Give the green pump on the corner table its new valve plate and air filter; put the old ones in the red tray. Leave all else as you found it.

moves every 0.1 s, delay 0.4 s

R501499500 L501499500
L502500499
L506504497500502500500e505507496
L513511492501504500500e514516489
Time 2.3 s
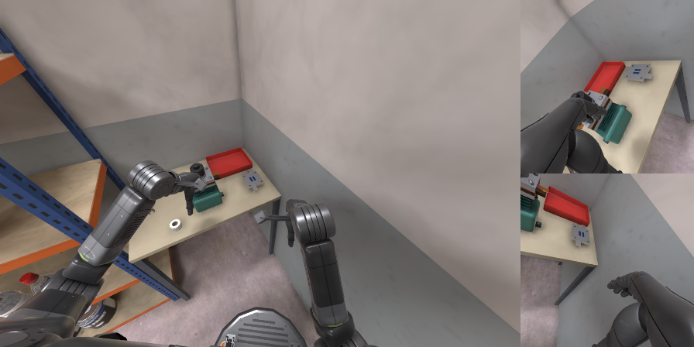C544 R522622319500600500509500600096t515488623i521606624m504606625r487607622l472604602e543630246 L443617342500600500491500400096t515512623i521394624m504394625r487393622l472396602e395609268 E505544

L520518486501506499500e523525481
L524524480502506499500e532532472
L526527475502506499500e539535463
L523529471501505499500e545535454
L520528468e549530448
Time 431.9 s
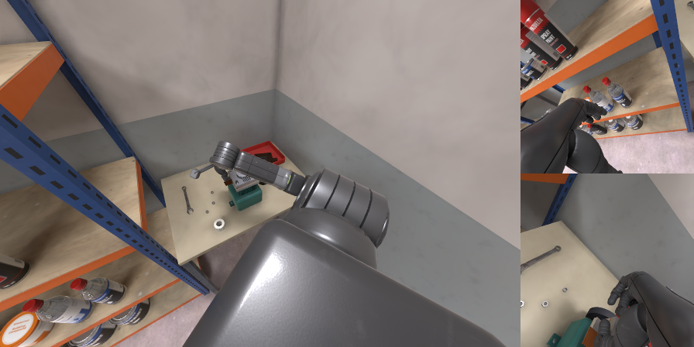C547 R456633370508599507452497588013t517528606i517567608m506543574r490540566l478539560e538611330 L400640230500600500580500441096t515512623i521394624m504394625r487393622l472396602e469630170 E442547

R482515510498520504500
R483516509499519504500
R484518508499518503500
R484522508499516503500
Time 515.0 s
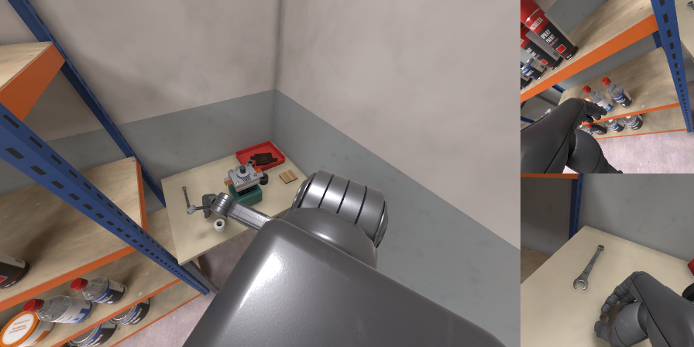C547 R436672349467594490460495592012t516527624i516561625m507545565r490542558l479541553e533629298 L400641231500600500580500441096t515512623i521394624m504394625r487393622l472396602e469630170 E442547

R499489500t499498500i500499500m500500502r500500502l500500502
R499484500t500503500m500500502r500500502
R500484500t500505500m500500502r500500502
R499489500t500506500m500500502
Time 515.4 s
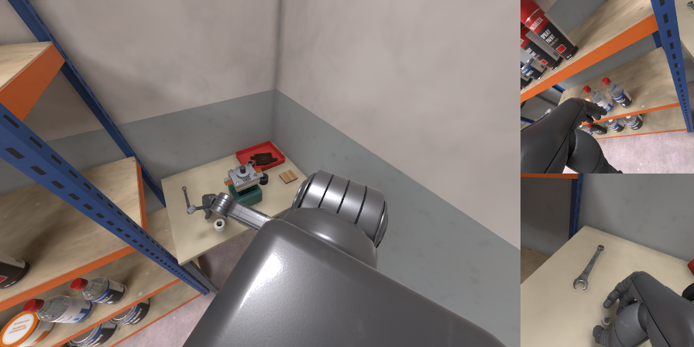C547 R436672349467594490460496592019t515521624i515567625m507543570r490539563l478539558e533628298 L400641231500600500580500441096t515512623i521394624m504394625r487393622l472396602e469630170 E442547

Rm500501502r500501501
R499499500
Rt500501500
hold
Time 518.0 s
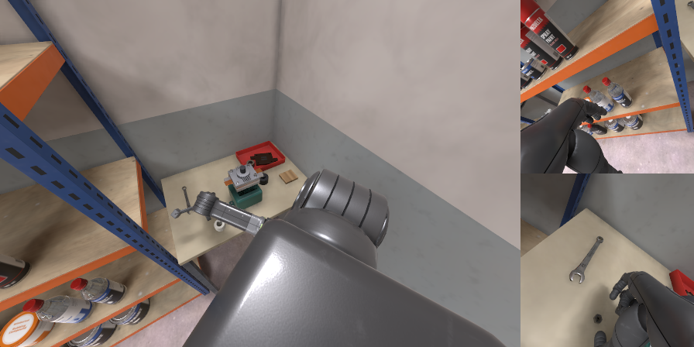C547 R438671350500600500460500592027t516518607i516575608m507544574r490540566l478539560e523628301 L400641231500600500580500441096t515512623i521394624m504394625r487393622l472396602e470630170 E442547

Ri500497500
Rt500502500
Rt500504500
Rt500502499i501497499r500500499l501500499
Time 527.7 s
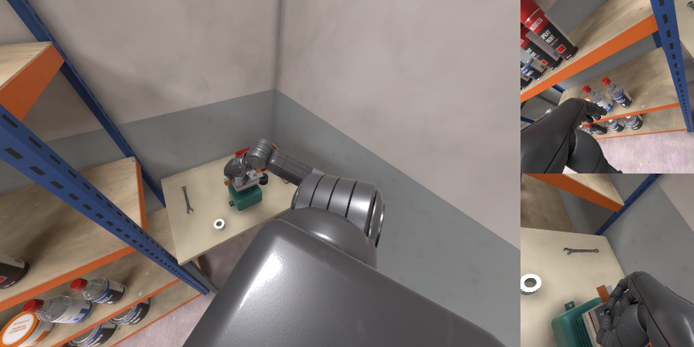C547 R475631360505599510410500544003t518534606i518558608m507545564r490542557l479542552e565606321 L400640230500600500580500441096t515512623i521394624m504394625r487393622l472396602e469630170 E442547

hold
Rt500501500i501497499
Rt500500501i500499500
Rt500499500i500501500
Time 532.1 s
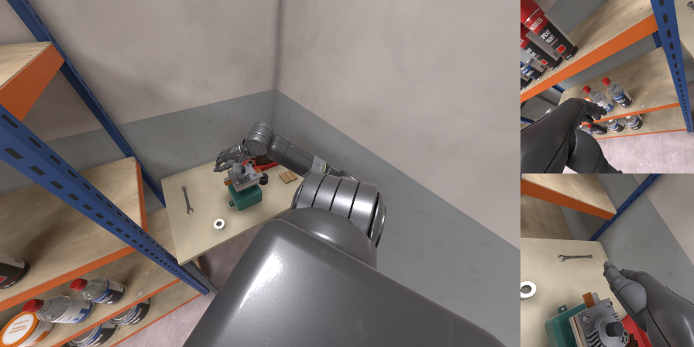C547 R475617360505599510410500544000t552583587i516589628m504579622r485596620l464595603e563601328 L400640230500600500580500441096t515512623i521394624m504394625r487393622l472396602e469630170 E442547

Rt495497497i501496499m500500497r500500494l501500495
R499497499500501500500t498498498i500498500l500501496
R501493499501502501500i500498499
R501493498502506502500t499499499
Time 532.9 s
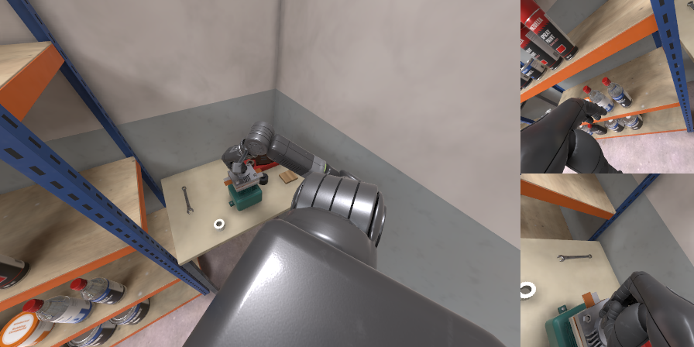C547 R476616360505599511411499545000t522544580i517547624m506544574r490540567l478539560e563601327 L400640230500600500580500441096t515512623i521394624m504394625r487393622l472396602e469630170 E442547

R501504498505520506500
R501505498505520506500
R501506497506520505500
R501506497506520505500
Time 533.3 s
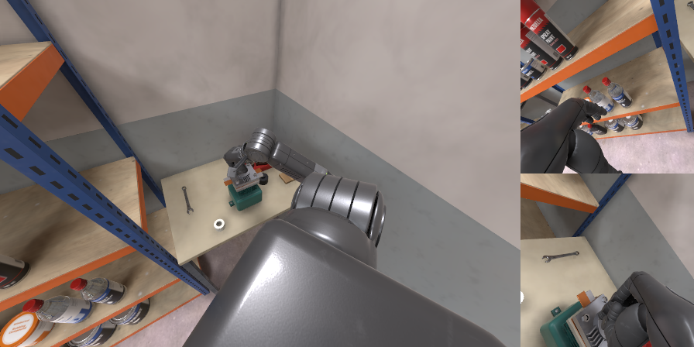C547 R477617359501599517426490566000t521544580i518547624m506544574r490540566l478539560e562607321 L400640230500600500580500441096t515512623i521394624m504394625r487393622l472396602e469630170 E442547

R501506498505520505500
R501506498505520506500
R501506498505520506500
R501506498505519505500
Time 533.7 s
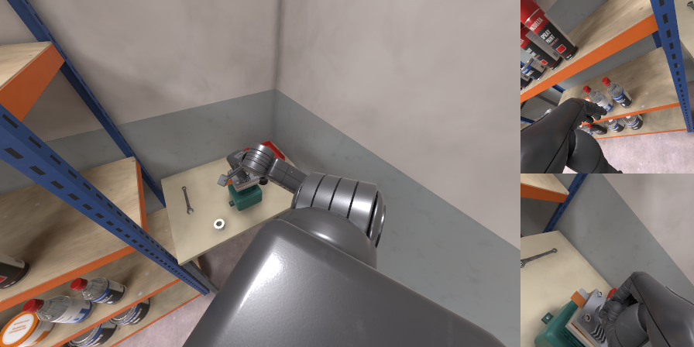C547 R478619359499597523444480581000t521544580i518548625m506544574r490540566l478539560e559614313 L400640230500600500580500441096t515512623i521394624m504394625r487393622l472396602e469630170 E442547

R501505498505520505500
R501504498505519505500
R500504498505519505500
R500507499504515503500
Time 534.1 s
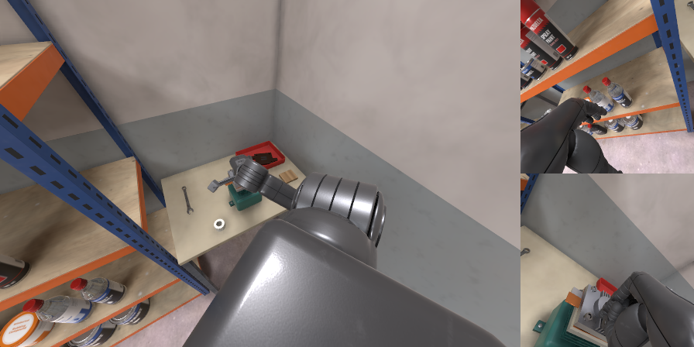C547 R479621358498595530472470591000t521544580i518548625m506544574r490540566l478539560e554621305 L400640231500600500580500441096t515512623i521394624m504394625r487393622l472396602e469630170 E442547

R501513499503509502500
R502514500
hold
hold
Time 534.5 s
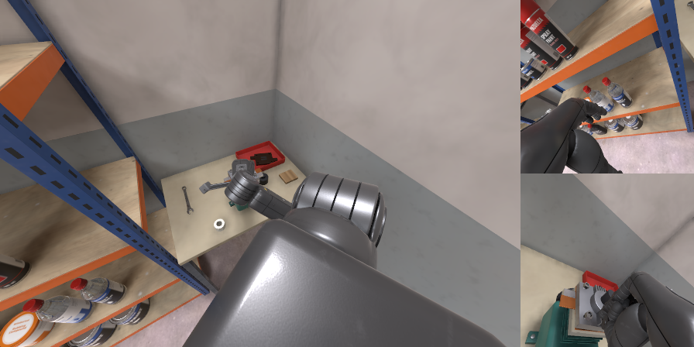C547 R479623358499593536497464593000t521544580i518548625m506544574r490540566l478539560e547625298 L400640231500600500580500441096t515512623i521394624m504394625r487393622l472396602e469630170 E442547

hold
R498500500
hold
hold
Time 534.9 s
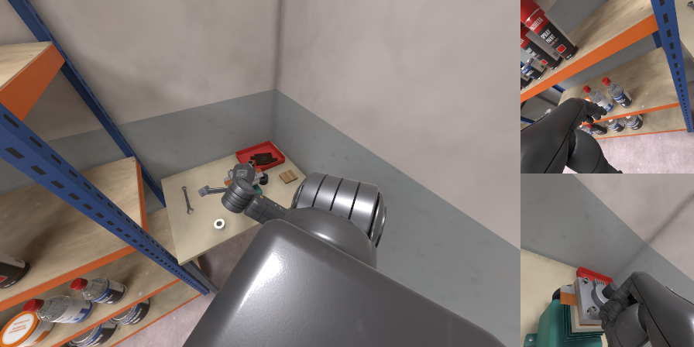C547 R480627358500593538500462593000t521544580i518548625m506544574r490540566l478539560e548626296 L400640231500600500580500441096t515512623i521394624m504394625r487393622l472396602e469630170 E442547

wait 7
R495502493
R491504486
R482503488
R477501497e478505505
R479500509e479503511
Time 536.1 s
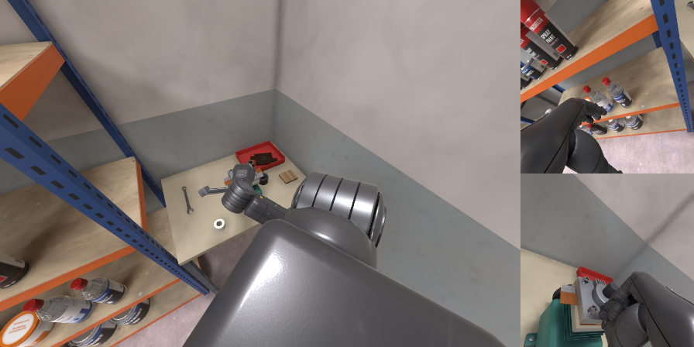C547 R479628356500593537500463593000t521544580i518548625m506544574r490540566l478539560e548626295 L400640230500600500580500441096t515512623i521394624m504394625r487393622l472396602e469630170 E442547

R487500515e487500512
R498500516e497498509
R505499512e505497506
R510500509
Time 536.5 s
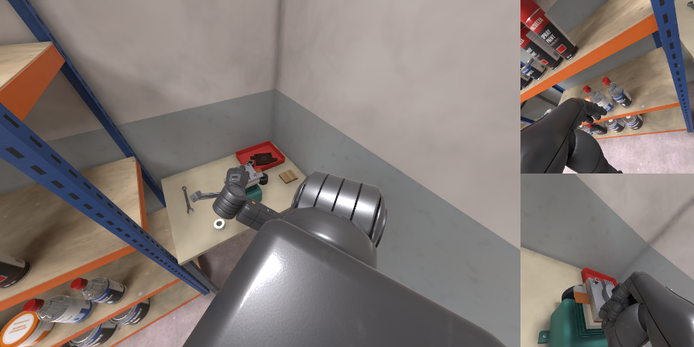C547 R473628355500593538500462593000t521544580i518548625m506544574r490540566l478539560e541628296 L400640231500600500580500441096t515512623i521394624m504394625r487393622l472396602e469630171 E442547

R511499506
R512500501
R513500496
R510500491i500498499
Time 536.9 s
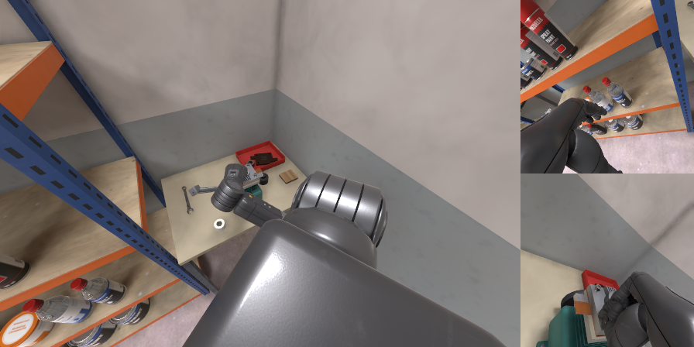C547 R474628360500593537500463593000t521544580i518548625m506544574r490540566l478539560e542627298 L400640230500600500580500441096t515512623i521394624m504394625r487393622l472396602e469630170 E442547

R505499487i500495499
R500499483
R495500482i500495498
R486500488
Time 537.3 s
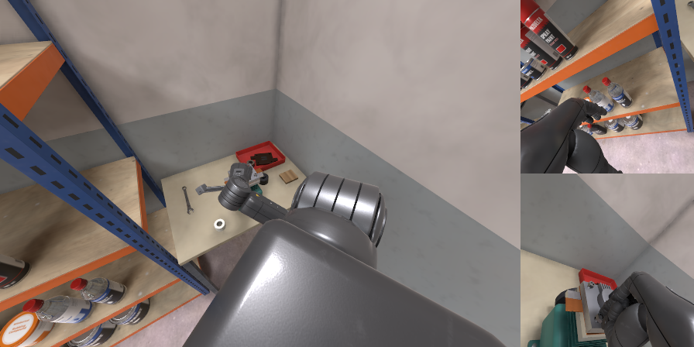C547 R478628360500593538500462593000t521544580i517552626m506544574r490540566l478539560e547626296 L400640230500600500580500441096t515512623i521394624m504394625r487393622l472396602e469630170 E442547

R478500497e479504505
R479499508i500499500e479503511
R488500515e487500512
R498500515i500501500e497498508
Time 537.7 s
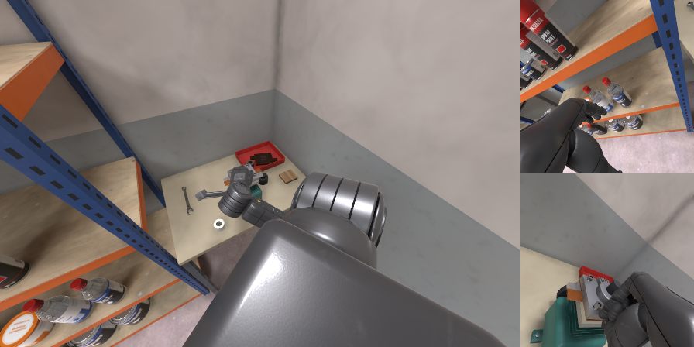C547 R477628354500593538500462593000t521544580i517546624m506544574r490540566l478539560e546627294 L400640231500600500580500441096t515512623i521394624m504394625r487393622l472396602e469630171 E442547

R506499512i500502501e505497505
R510499508e510497502
R511500506i500502501e512497501
R512500502i499502501e512497498
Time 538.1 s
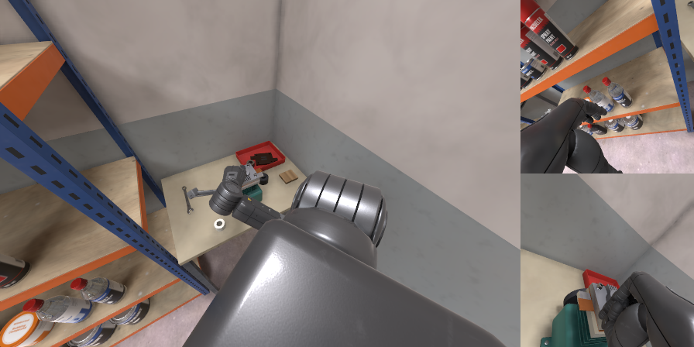C547 R472628359500593538500462593000t521544580i518546624m506544574r490540566l478539560e540627297 L400640230500600500580500441096t515512623i521394624m504394625r487393622l472396602e469630170 E442547

R514500497e513497496
R511499491e510498493
R506499486e506500492
R500500482e502501490
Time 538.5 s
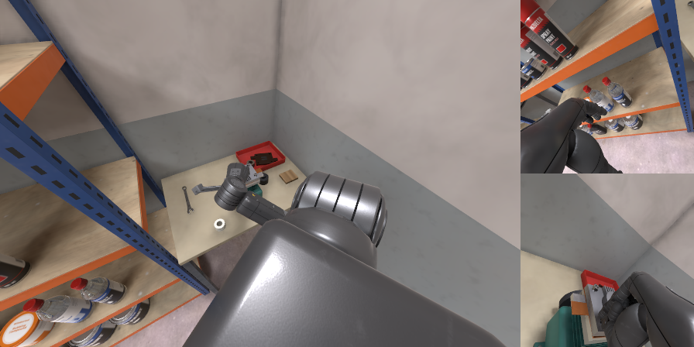C547 R477628361500593538500462593000t521544580i517551625m506544574r490540566l478539560e545626298 L400641230500600500580500441096t515512623i521394624m504394625r487393622l472396602e470630170 E442547

R495500482i500496499e498502491
R485500489i500497499e488504497
R478500498i500501500e478505503
R480500508i500501500e479503508
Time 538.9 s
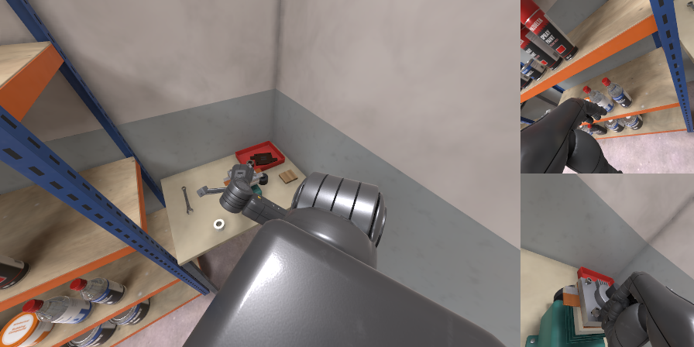C547 R478628356500593538500462593000t521544580i517548625m506544574r490540566l478539560e547626295 L400640230500600500580500441096t515512623i521394624m504394625r487393622l472396602e469630170 E442547

R488500514e487500510
R499500515i500499500
R506499512i500500501
R510499509i500499500
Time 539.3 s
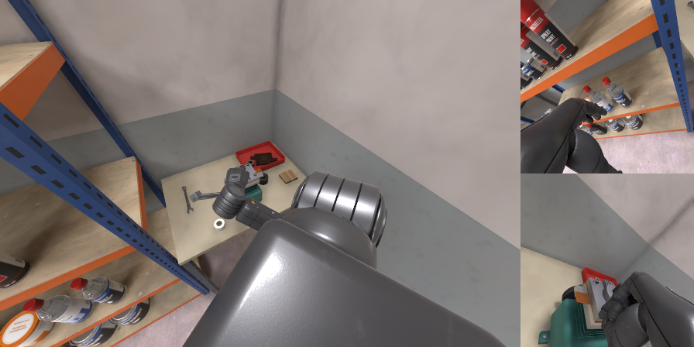C547 R472629356500593538500462593000t521544580i517547624m506544574r490540566l478539560e541628295 L400640231500600500580500441096t515512623i521394624m504394625r487393622l472396602e469630171 E442547

R510499506i500501500
R512500502
R514500497
R512500490i499502501
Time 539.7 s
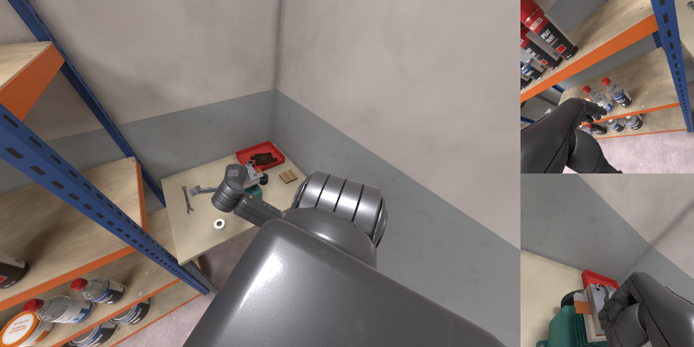C547 R473629360500593537500463593000t521544580i518546624m506544574r490540566l478539560e542627297 L400640231500600500580500441096t515512623i521394624m504394625r487393622l472396602e469630170 E442547

R507499485
R500500482i500499500
R495499482i500496499
R485500488i501496499e488503499
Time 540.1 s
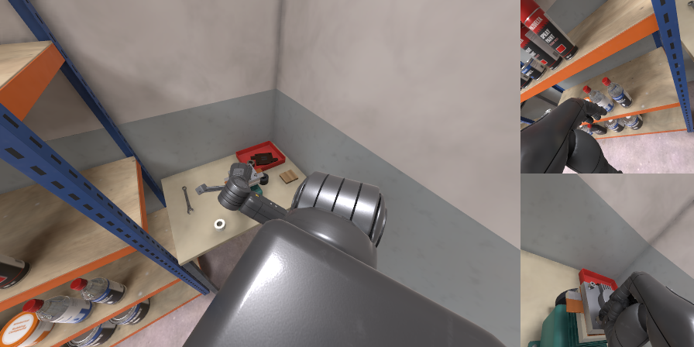C547 R478629360500593538500462593000t521544580i517551625m506544574r490540566l478539560e546626296 L400640230500600500580500441096t515512623i521394624m504394625r487393622l472396602e469630170 E442547

R478500497
R480500509
R488500515i500501500
R499499515i500501500
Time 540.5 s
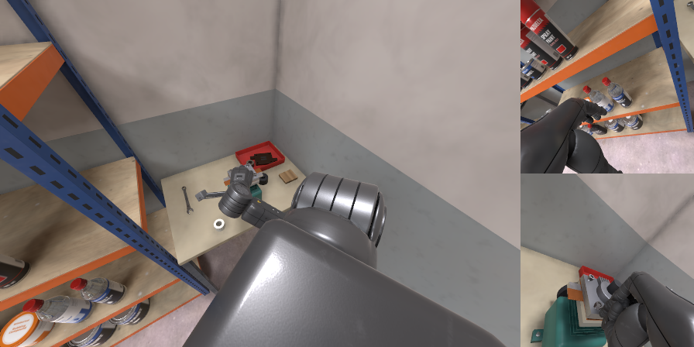C547 R477629354500593538500462593000t521544580i517548625m506544574r490540566l478539560e546627293 L400640231500600500580500441096t515512623i521394624m504394625r487393622l472396602e469630171 E442547

R505499512
R510500509
R511500506i499502501
R512499502i499502501
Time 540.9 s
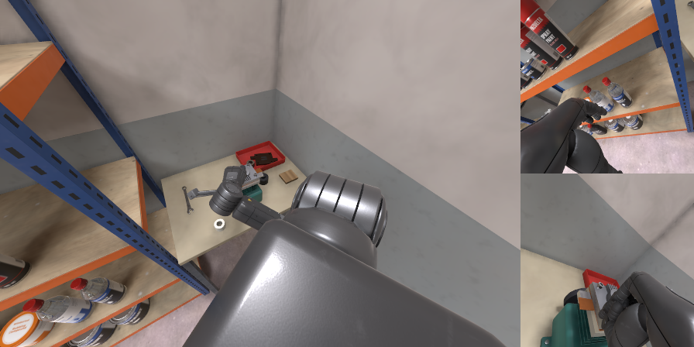C547 R472629358500593537500463593000t521544580i518546624m506544574r490540566l478539560e540628296 L400641230500600500580500441096t515512623i521394624m504394625r487393622l472396602e469630170 E442547

R514500497i499502501
R512500491i500499500
R507499486
R501499483e504500493
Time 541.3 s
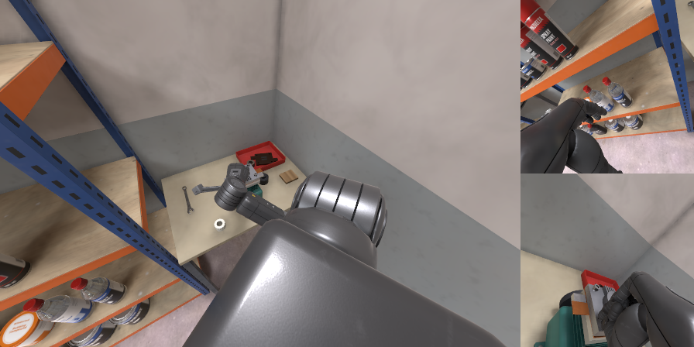C547 R476629361500593538500462593000t521544580i517549625m506544574r490540566l478539560e544627297 L401641230500600500580500441096t515512623i521394624m504394625r487393622l472396602e470630170 E442547

R495499482i501495499e499501494
R486500489e488503499
R478500498e478505503
R479500509i500501500e478503509
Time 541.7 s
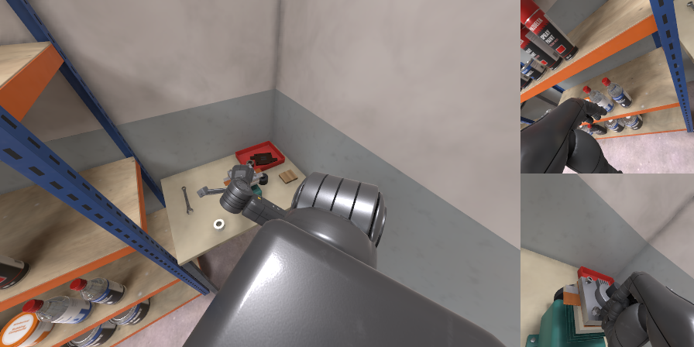C547 R478629356500593538500462593000t521544580i517548625m506544574r490540566l478539560e547626294 L400640231500600500580500441096t515512623i521394624m504394625r487393622l472396602e469630170 E442547

R487500515
R499500515
R506499512i500499500
R510500508i500498500
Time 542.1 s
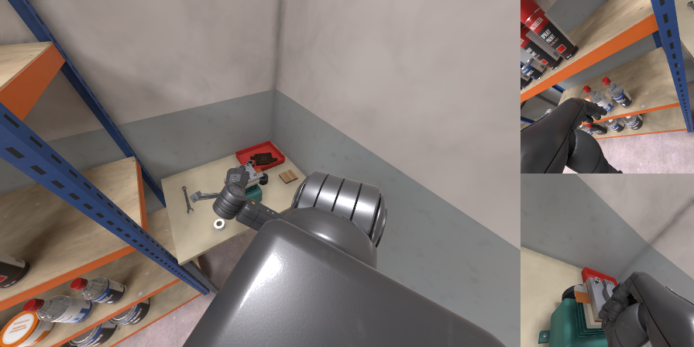C547 R473629355500593538500462593000t521544580i518547624m506544574r490540566l478539560e541628295 L400640231500600500580500441096t515512623i521394624m504394625r487393622l472396602e469630171 E442547

R511499506i500499500
R512500502i499502501
R514500497
R512500491
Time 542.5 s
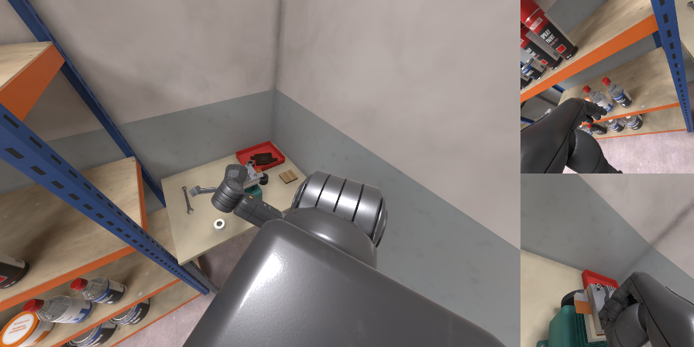C547 R474629360499593538500462593000t521544580i518546624m506544574r490540566l478539560e542627297 L400641231500600500580500441096t515512623i521394624m504394625r487393622l472396602e469630170 E442547

R507499487
R504500491
R502499496i501496499
R501500501
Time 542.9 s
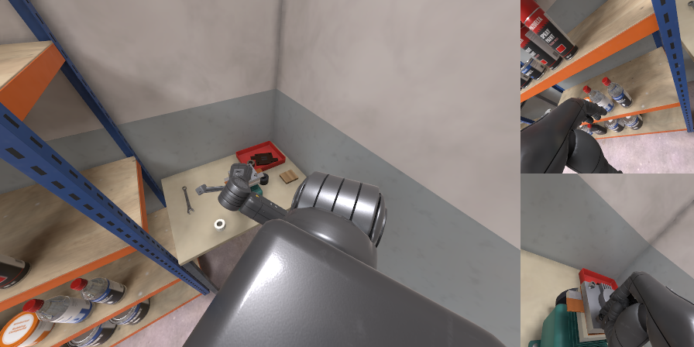C547 R478629360500593538500462593000t521544580i517551626m506544574r490540566l478539560e546626295 L400641230500600500580500441096t515512623i521394624m504394625r487393622l472396602e469630170 E442547

hold
Ri500501500
hold
hold
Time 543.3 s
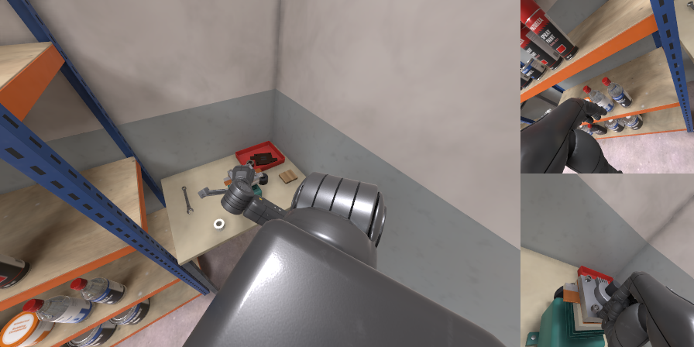C547 R480629358500593538500462593000t521544580i518547624m506544574r490540566l478539560e548626294 L400641231500600500580500441096t515512623i521394624m504394625r487393622l472396602e469630171 E442547

hold
R496499492i499502501e498501499
R491499485500501500500e493503496
R483499487
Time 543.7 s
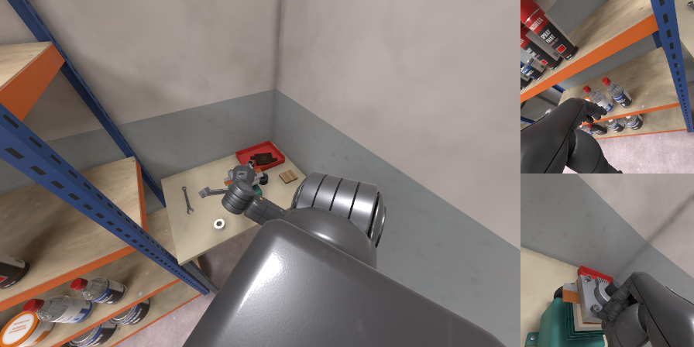C547 R480629358500593538500462593000t521544580i518546624m506544574r490540566l478539560e548626294 L400640231500600500580500441096t515512623i521394624m504394625r487393622l472396602e469630170 E442547

R477499497
R479500508
R487500515
R498500515
R506499512
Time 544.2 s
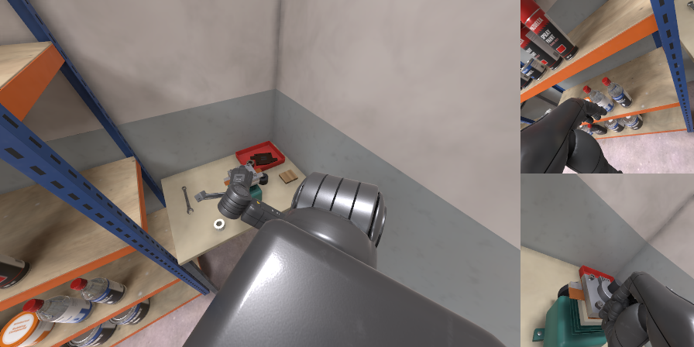C547 R476629354500593538501462593000t521544580i517547624m506544574r490540566l478539560e543628294 L400640231500600500580500441096t515512623i521394624m504394625r487393622l472396602e469630171 E442547

R510500509
R511499506
R512500502
R513500496
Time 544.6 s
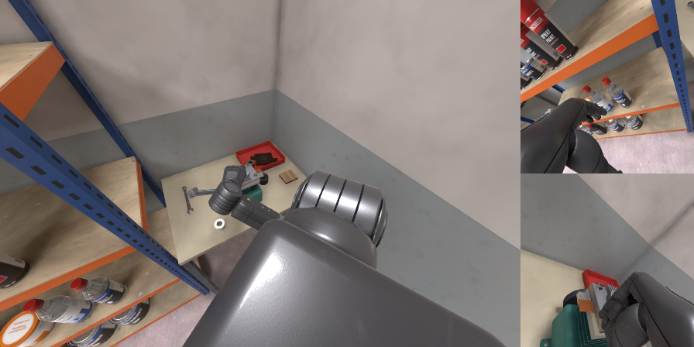C547 R472629359500593537501463593000t521544580i517548624m506544574r490540566l478539560e540628296 L400641230500600500580500441096t515512623i521394624m504394625r487393622l472396602e469630170 E442547

R510500491e512498496
R505499486e508499495
R500499483
R495499482
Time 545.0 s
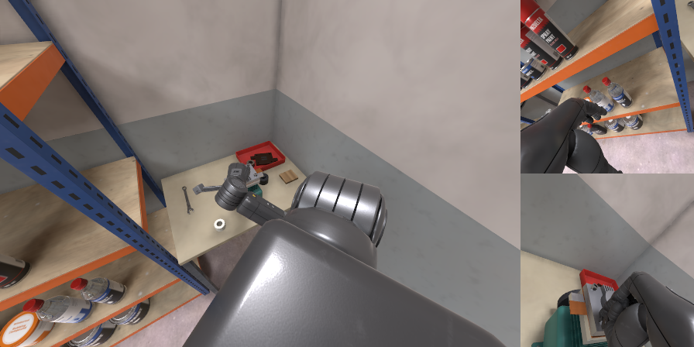C547 R477629360500593538501462593000t521544580i517551626m506544574r490540566l478539560e545627295 L400641230500600500580500441096t515512623i521394624m504394625r487393622l472396602e470630170 E442547

R486500489i501495498
R478500498i500499500
R479500508
R488500514i500500501
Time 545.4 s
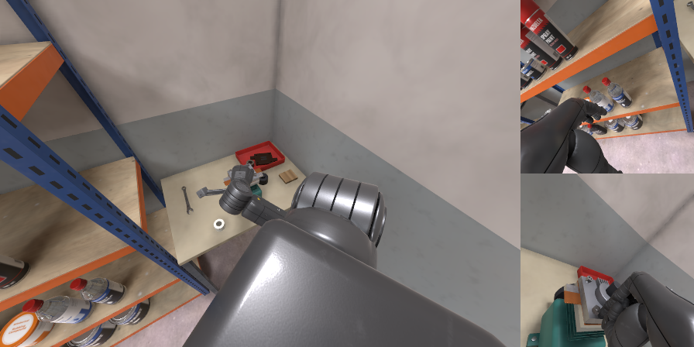C547 R478629356500593538501462593000t521544580i517550625m506544574r490540566l478539560e546627293 L400640230500600500580500441096t515512623i521394624m504394625r487393622l472396602e469630170 E442547

R499500515i500501500
R506499512i500499500
R509499509i500501500
R511499506
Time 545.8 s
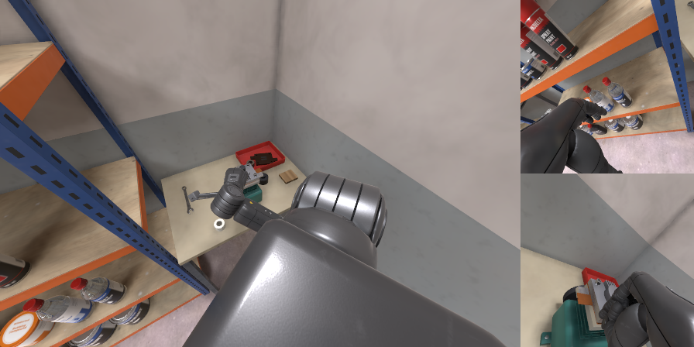C547 R472629356500593538501462593000t521544580i517548625m506544574r490540566l478539560e540628295 L400640231500600500580500441096t515512623i521394624m504394625r487393622l472396602e469630171 E442547

R513499502i499503501
R515500498i499506502e516496498
R514500492i499503501
R508500487i500497499
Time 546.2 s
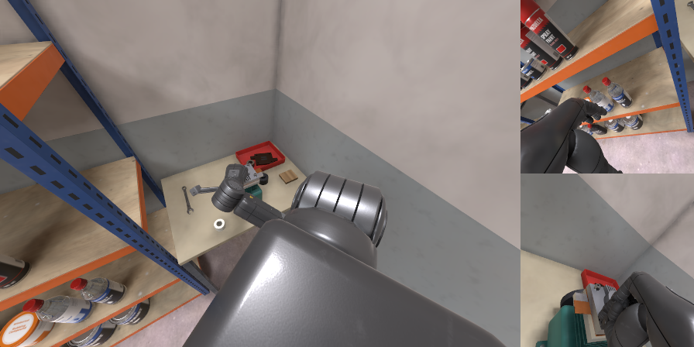C547 R474629360499593537500463593000t521544580i518544623m506544574r490540566l478539560e542627296 L400640231500600500580500441096t515512623i521394624m504394625r487393622l472396602e469630170 E442547

R501500483
R495499483i501495499
R486500489
R478500499
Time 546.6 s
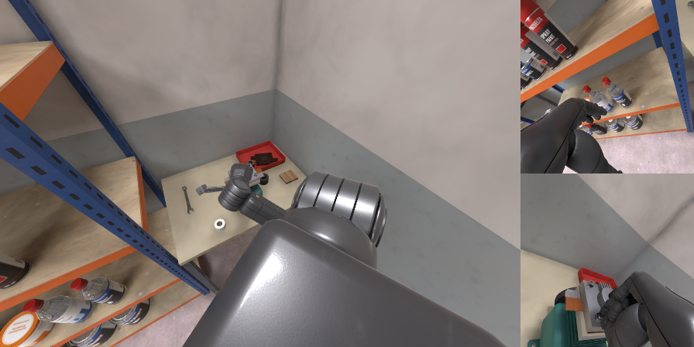C547 R478629358500593538501462593000t521544580i516552626m506544574r490540566l478539560e546626294 L400640230500600500580500441096t515512623i521394624m504394625r487393622l472396602e469630170 E442547

R480500509
R488499515
R499499515
R505499513
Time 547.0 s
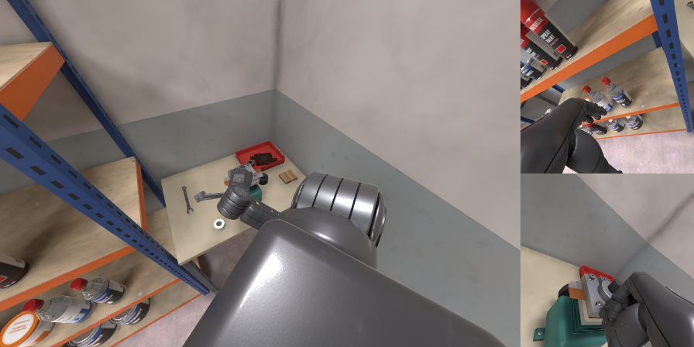C547 R475629354500593538501462593000t521544580i518547624m506544574r490540566l478539560e543628293 L400641231500600500580500441096t515512623i521394624m504394625r487393622l472396602e469630171 E442547

R510500509e512496506
R511499506
R513499502
R514500497i499502501
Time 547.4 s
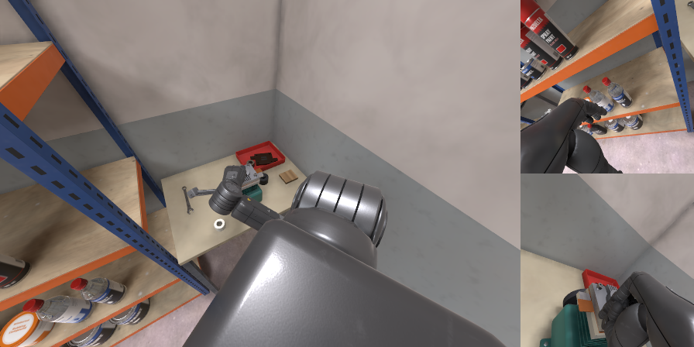C547 R472629359500593538501462593000t521544580i518546624m506544574r490540566l478539560e540628296 L400641230500600500580500441096t515512623i521394624m504394625r487393622l472396602e469630170 E442547

R511500491
R506500486
R500500483i500497499
R495500483
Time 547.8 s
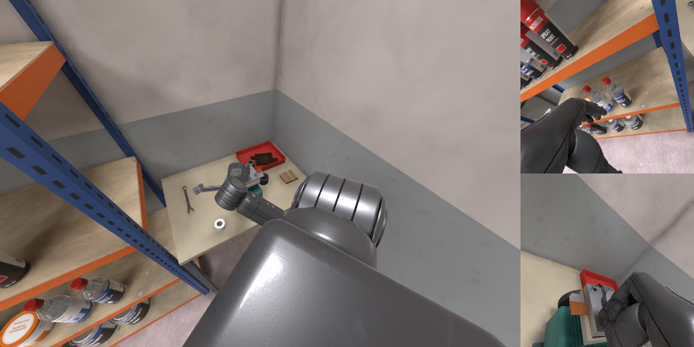C547 R477629361500593538501462593000t521544580i517550625m506544574r490540566l478539560e545627296 L400641230500600500580500441096t515512623i521394624m504394625r487393622l472396602e470630170 E442547

R486500490i500497499
R479499498
R480499509i500499500
R487500515
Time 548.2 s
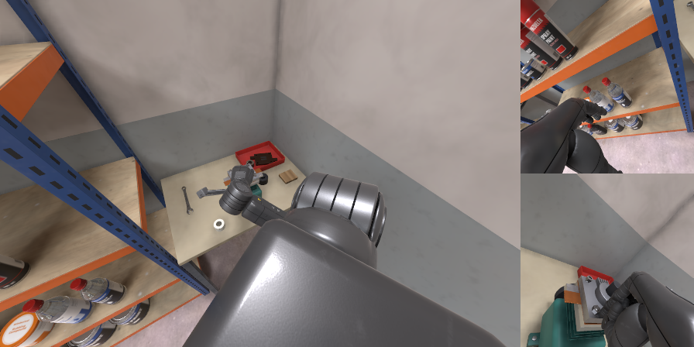C547 R478629356500593538501462593000t521544580i517550625m506544574r490540566l478539560e546627292 L400640231500600500580500441096t515512623i521394624m504394625r487393622l472396602e469630170 E442547

R498500516
R506499512e507496509
R510499508
R512499506
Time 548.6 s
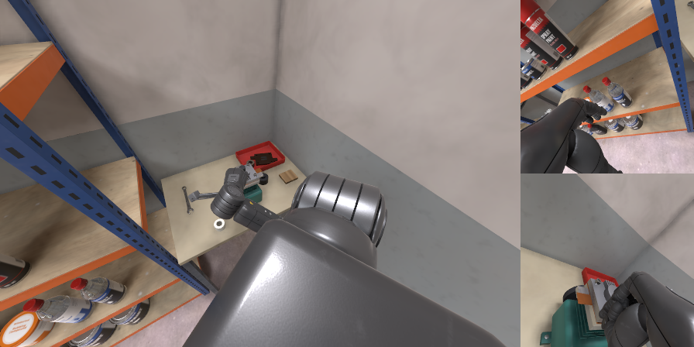C547 R472629356500593538501462593000t521544580i517548625m506544574r490540566l478539560e539628294 L400641231500600500580500441096t515512623i521394624m504394625r487393622l472396602e469630171 E442547

R512500502
R513501497
R510501491
R506501487
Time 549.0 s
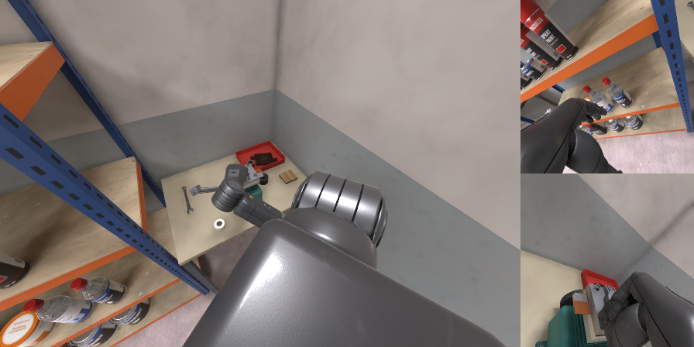C547 R474629360500593538500462593000t521544580i517547624m506544574r490540566l478539560e542627297 L400641231500600500580500441096t515512623i521394624m504394625r487393622l472396602e469630170 E442547

R501501483i501496499
R495500482
R486500488i500498499
R478500498i499500500
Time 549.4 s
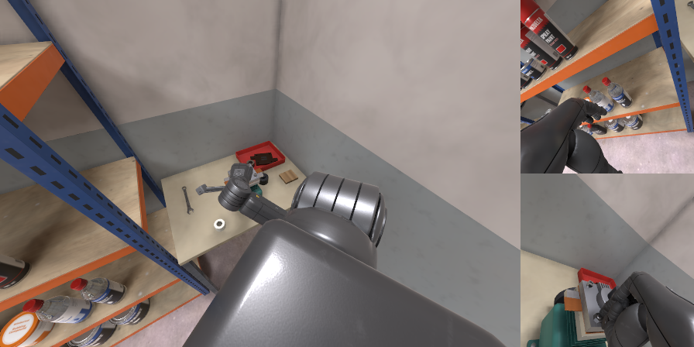C547 R479629359500593538501462593000t521544580i517551625m506544574r490540566l478539560e546626294 L400640230500600500580500441096t515512623i521394624m504394625r487393622l472396602e469630170 E442547

R480500509i500501500
R487500515
R498499515e499498512
R505499512
